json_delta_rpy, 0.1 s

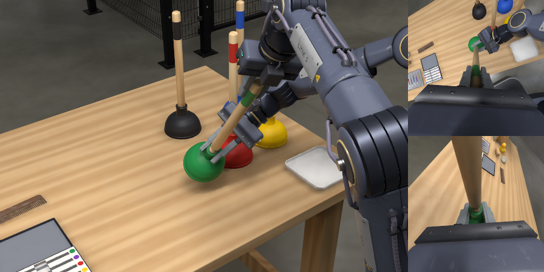R 623 47 127, 31 77 -55, 84 6 55, 28. L 486 70 354, 50 -9 -86, -56 -79 -24, 21. Camera -97 790 869, 59 -59 -56, -72 -69 -3

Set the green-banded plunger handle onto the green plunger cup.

{"right": {"grip": 0.23}, "left": {"position": {"x": -0.8, "y": -0.3, "z": -0.1}, "rotation": {"roll": 5.5, "pitch": -0.8, "yaw": -8.3}, "grip": 0.10}}
